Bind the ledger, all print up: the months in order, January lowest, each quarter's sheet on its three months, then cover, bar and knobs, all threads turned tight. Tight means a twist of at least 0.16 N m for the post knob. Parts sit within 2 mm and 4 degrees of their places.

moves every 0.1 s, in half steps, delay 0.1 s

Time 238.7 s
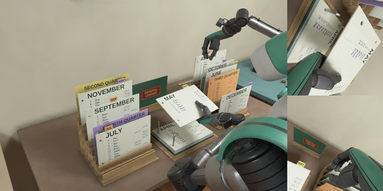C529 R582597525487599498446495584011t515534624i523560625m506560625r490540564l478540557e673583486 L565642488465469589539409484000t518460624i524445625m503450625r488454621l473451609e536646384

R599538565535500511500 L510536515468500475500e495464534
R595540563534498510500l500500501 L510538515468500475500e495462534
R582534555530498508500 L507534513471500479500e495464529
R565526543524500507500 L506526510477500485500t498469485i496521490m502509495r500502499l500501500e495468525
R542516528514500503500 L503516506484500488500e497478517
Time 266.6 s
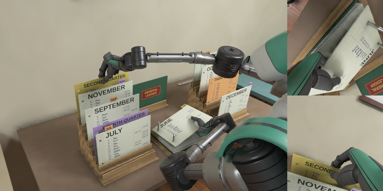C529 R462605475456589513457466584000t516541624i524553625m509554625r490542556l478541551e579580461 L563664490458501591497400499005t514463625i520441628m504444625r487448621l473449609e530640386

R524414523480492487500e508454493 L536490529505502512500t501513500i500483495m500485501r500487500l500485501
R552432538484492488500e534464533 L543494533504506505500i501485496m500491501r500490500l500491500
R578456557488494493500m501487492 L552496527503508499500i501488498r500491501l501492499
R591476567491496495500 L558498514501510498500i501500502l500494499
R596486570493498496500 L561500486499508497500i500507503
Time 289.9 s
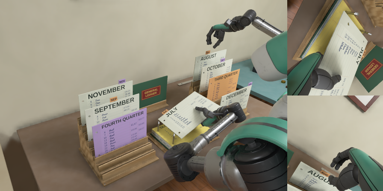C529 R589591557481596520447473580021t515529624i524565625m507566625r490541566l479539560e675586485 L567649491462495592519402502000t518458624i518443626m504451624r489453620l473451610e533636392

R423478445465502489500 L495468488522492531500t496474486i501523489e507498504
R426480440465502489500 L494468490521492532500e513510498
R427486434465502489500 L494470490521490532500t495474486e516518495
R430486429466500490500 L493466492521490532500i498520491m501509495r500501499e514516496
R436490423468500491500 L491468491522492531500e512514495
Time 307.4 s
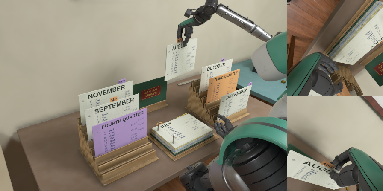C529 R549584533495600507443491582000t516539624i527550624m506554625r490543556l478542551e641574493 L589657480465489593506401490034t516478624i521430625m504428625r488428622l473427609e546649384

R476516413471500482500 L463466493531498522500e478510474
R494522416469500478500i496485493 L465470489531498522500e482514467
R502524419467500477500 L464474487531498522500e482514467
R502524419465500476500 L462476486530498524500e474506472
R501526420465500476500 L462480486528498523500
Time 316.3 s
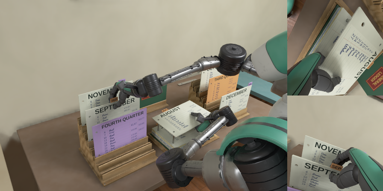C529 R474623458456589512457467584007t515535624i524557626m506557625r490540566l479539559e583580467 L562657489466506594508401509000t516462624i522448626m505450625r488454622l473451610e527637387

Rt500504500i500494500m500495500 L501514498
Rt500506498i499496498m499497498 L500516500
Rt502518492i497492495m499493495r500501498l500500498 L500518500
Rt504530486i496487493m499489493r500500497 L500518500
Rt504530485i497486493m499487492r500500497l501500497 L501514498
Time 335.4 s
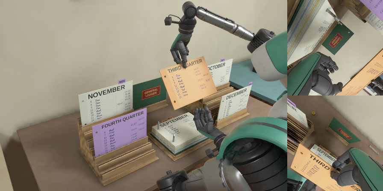C529 R544595491529586458451551571000t514541624i521553626m503552624r490543556l478542551e621571489 L566638472485421560549442435033t515478624i521429625m504429625r487428621l473426609e526647375

L497498498503500502500
Rt500528486
hold
L501494503t500498500i500502500m500502500r500503500l500503500
L506466517499502493500t500496500i500504500m500504500r500505500l500505500
L510434535499504486500t500496500i500504500m500504500e504484530
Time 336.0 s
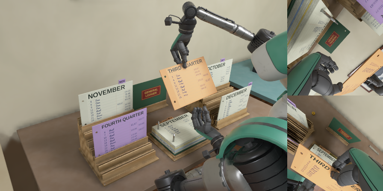C529 R544595491529586458451551571000t514541624i521553626m503552624r490543556l478542551e621571489 L564637471487418556550446432033t515477624i521430625m504429625r487429621l473427609e525646375

L507412550499504486500t500496500i500504500m500504500r500505500l500505500
L498410556499504490500t500496500i500504500m500504500r500505500l500505500
L491422552i500504500m500504500r500505500l500505500
L488438542t500496500i500505500m500505500r500505500l500505500
L492464523t500496500i500505500m500505500r500505500l500505500
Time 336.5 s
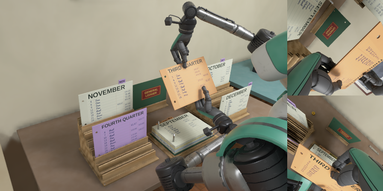C529 R544595491529586458451551571000t514541624i521553626m503552624r490543556l478542551e621571489 L565619482481420557543441431021t515471624i521436625m504435625r487436622l473434609e526641383

Lt500496500i500505500m500505500r500505500l500505500
Lt500496500i500505500m500505500r500505500l500505500
Lt500496500i500505500m500505500r500505500l500505500
Rt499528486m502487493 Lt500496500i500505500m500505500r500505500l500505500
Lt500496500i500505500m500505500r500505500l500504500
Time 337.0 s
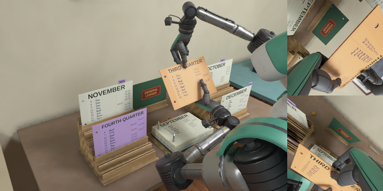C529 R544595491529586458451551571000t514541624i521553626m503552624r490543556l478542551e621571489 L564613486482420557543441432006t515465624i521444626m504444625r487445622l473443609e526639385

Lt500496500i500505500m500504500
Ri498482491m503485491 Lt500499500i500502500m500501500l500502500
Lt501488496i499507497m500502498r500504500l500504500
Rm502487493 Lt502476490i499512494m500505497r501504498
Rt498523490i495488494m499491496 Lt504467484i499514493m500507496r502507497
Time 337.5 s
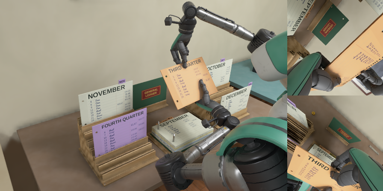C529 R544595491529586458451551571000t514540624i526551625m507552624r490543556l478542551e621571489 L563613486482420557543441432000t515464625i521450626m504448625r487448623l472448610e526639385

Rt498508497i496496498m499497498 Li499512493r502507497l501502499
Rt499500500i499501500m499500500 Lt504466483i498514493m501507497r501505498
Rt499499500i499501500m499501500 Li497515492
Rt499499499i500501499m499503500 Lt503470485i500520491m501508497r501504498
Rt498500499i499501499m499504500 Li502522490m501509496
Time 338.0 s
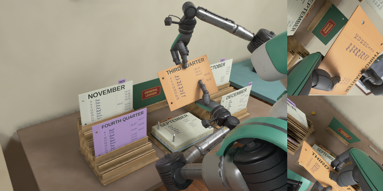C529 R544595491529586458451551571002t516537625i526555626m506552624r490543556l478542551e621571489 L563613486482420557543441432000t516459623i517447626m504449625r488451622l473451609e526639385

Rt498497499i500505499m499506500r500499501l500499501
Rt499496500i500505500m500505501r500497503
Ri499504500r500498506l500499504
Rt501499501m501502501r500499504l500499503 Lt500471486
Rt501500500r500500503l501499506
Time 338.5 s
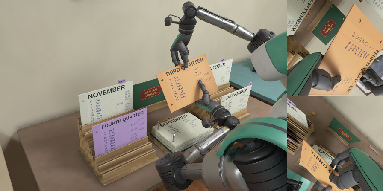C529 R544595491529586458451551571012t514533624i525560625m506559625r490540559l478541552e621571489 L564613486482420557543441432000t518459624i522447626m505449625r488452621l473451609e526639385

Rr500500502
R500496500r500500502l501499504
R496486507i500499501r500500502l500500502
R491470516r500500502e489474487 L501502498498500499500
R489448533503500502500r500500502l500500501e482456479 L505522487497500498500
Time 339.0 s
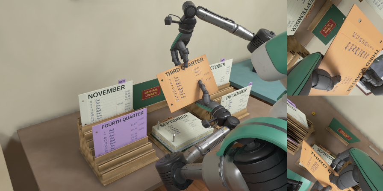C529 R544594492529586458451551571012t515533624i524561625m506560625r490540563l479539559e621570489 L564613486482420557543441432000t518459624i522447626m505449625r488452621l473451609e526639385

R496434548508500507500r500500502e488458480 L510542478490500497500t499471486r500502499
R530462565516500512500 L511548485482500492500
R567500577526500519500 L510540499473500487500
R592524586533502523500 L509536509468500484500
R597528584535500524500 L512534511467500486500
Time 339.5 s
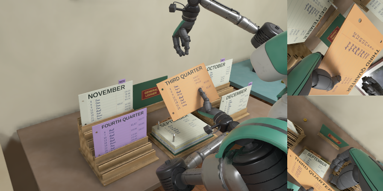C529 R548585505522592467448540575012t515533624i524560626m506560625r490540566l479539560e627565489 L565623483477429567539430439000t518459624i522447626m505449625r488452621l473451609e528643382

R596530579533500523500 L508534511467500486500
R593530575533500523500 L504534509468500484500
R593530575531500522500 L504534509468500484500t498471486
R596530574529500521500 L506534510468500484500e514498512
R599530574529500521500 L508534511468500484500e507486520
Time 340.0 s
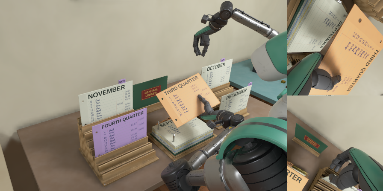C529 R572593527502600496443504582012t515533624i524560626m506560625r490540566l479539560e660579491 L566633487469455584528411463000t518459624i522447626m505449625r488452621l473451609e531645382

R601530570529500518500 L505532512468500484500e501478526
R600530567527500517500 L505532512468500484500e499474530
R594526562526500519500 L504532514467498486500e499470531
R576522552521500516500 L505532512468500484500e500468532
R557516537515500511500 L505530512469500485500e500470528
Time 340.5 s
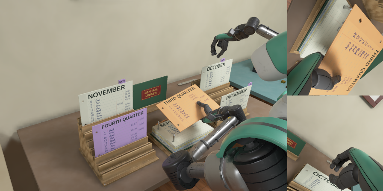C529 R596601546485597521445474580012t515533624i524560626m506560625r490540566l479539560e686591478 L568643490465486593515402491000t518459624i522447626m505449625r488452621l473451609e532640389

R529508521509500505500 L501526510473500487500e502476522
R509502508 L501518507480500491500t497471485e504480518
R500500500 L500508504490500494500
hold
hold
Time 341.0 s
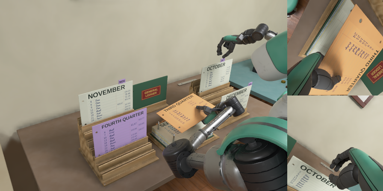C529 R604603552480594528447466577012t515533624i524560626m506560625r490540566l479539560e692593473 L568650493464508593506401511000t517459624i522447626m505449625r488452621l473451609e533634394

L501500498
hold
hold
hold
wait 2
R495518504 L488506489496502500500e478490494
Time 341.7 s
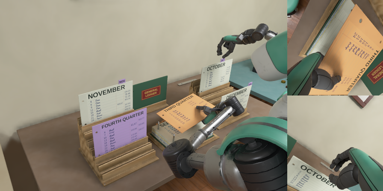C529 R604603552480594528447466577012t515533624i524560626m506560625r490540566l479539560e692593473 L569650493465508593506401511000t517459624i522447626m505449625r488452621l473451609e533634394

R493534508 L475514479494506499500e458482488
R492544509 L472518480494506499500e460488482
R492540509 L480518487497504498500
R496538507 L491512492t496472486i497523489m499508496
R500534504
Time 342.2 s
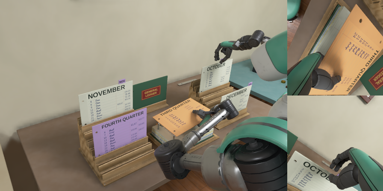C529 R602612554480594528447466577012t515533624i524560626m506560625r490540566l479539560e692593473 L564654489468512594505401514000t517459624i522447626m505449625r488452621l473451609e526632391

R502532501
R501530498
R499516497
hold
R500500500
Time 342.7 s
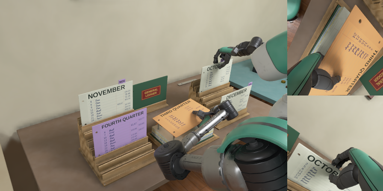C529 R602619554480594528447466577012t515533624i524560626m506560625r490540566l479539560e692594472 L564655489468512594505401514000t516459624i521446626m504449625r488452621l473451609e525633390

hold
Rt500502501i500496500m500497500
Rt500504501i500494500m500495500 L500504500499500502500
Rt500505500i500493500m500495500 L500508500498498503500t496472486i498524489
Rt500507499i499493499m500494499 L500512500
Rt500506499i499497499m500494499 L502514501
Rt501507498i499495498m500497499 L500518500
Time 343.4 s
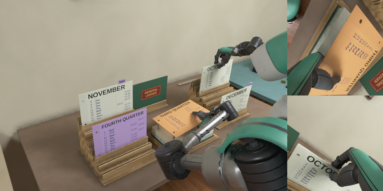C529 R602619554480594528447466577003t515537625i524554626m506555626r490540566l479539560e692594472 L564656489467512594506401515000t516459624i521447626m504449625r488452621l473451609e526633390

Rt502519492i497490496m499493496r500500498l500500498 L500518500
Rt504530485i496484493m498488492r500500497l501500497 L498518499
Rt504532484i496483492m498486491r500500497 L500516500i498524488r500501500
Rr500500497l501501497
Rr500500497
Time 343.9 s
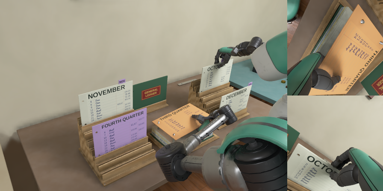C529 R602619554481594528447466577000t515539624i525553626m505553625r490540564l479539558e692594472 L564660489467512594506401515000t516459624i521447626m504449625r488452621l473451609e527634390

Rm496487493r500500497l500500498
Rr500500497l500500498
hold
Rr500501497l500501498
hold
R496498500
Ri491484492r499501499l500501498
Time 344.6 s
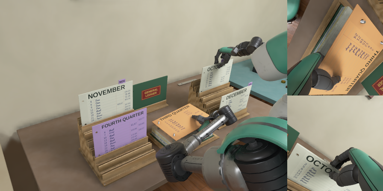C529 R602619554481594528447466578000t517539624i528552625m509553625r490541557l479541552e692594472 L564661489467512594506401515000t516459624i521447626m504449625r488451622l473451609e527634390

hold
R500500500
Rt503532484r500502499
L500496500503500499500t495472485r500502499
L502486501506500497500
L502484501506500497500
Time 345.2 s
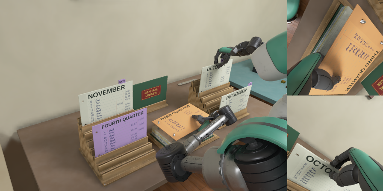C529 R602619554481594528447466578000t517539624i529552625m508552625r490543556l478542551e692594473 L564661489467511594506401514000t516460624i521447626m504449625r487451622l473451609e527634389

hold
L497500501
Ri491483492m497488493
L498506499
L501508498
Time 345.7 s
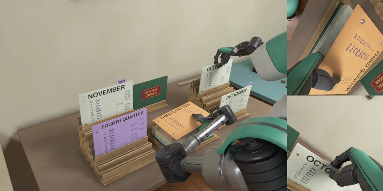C529 R602619554481594528447466578000t517539624i527552625m509553625r490543556l478542551e692594473 L564659490467510594504401512000t515460624i521447626m504449625r487452622l473451609e526634389

L501508498
L500508500
L500506500
hold
Rt505531484m496487492 L501500498
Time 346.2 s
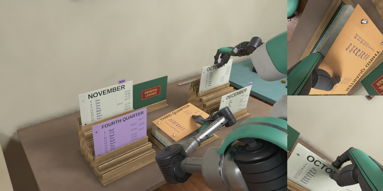C529 R602619554481594528447466577000t516539624i523553626m509553625r490543556l478542551e692594473 L564661489467510594504401512000t515460624i521447626m504449625r487451622l473451609e526635389

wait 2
L498498499509500489500t497485494i499512495m501504498r500501500
L497494498515500477500t500501500i500501500m500501500r500501500
L497492496520500472500i500499500m500499500r500499500l500499500
L498488499518500476500t500501500i500498500m500498500r500498500l500498500
Ri497483493m496486492 L503492502511498488500t499501500i500497500m500498500r500497500l500497500
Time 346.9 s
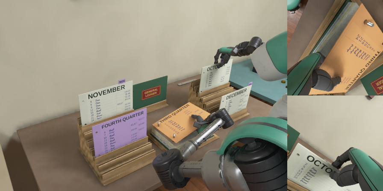C529 R602619554481594528447466577000t516540624i523553626m509553625r490543556l478542551e692594473 L563660489468506595491400503000t516462624i521446627m504449626r487451622l473451609e524637384

L508494507505496503500t499501500i500494501m500497500r500497500l500496500
L512496511502492513500t499508499i500487499m500490499r500488499l498488501
R502494501t505530485i501482492 L513494514501492514500t499514499i500482498m500489499r500484500l500486501
R502476501 L514494512500492516500t499514500i500479495m500486500r501487500l500482500
R498452499498502499500 L512494511500490516500t500508500i501482496m500489500r501491500l500488500
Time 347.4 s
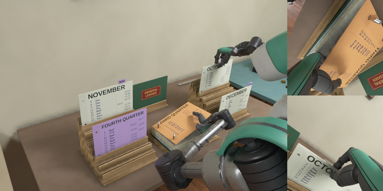C529 R602619554481594528446466577000t515539624i518553626m507553625r490543556l478542551e692594473 L565659491464500593491400497012t515467624i520440627m504442625r487442622l472442609e527638386

R492422498491502492500t502531485i496485493 L515494513501490514500i501496500m500492500r500494500l500492500
R482406492484500488500 L520494518502494513500i500504502
R456412476484498488500 L532494525502500508500i500507502m501498500l500499500
R431434455485498489500 L542496528502506501500i500505501m501500500r500499500
R413452442491500492500 L551498515502508497500m500501501
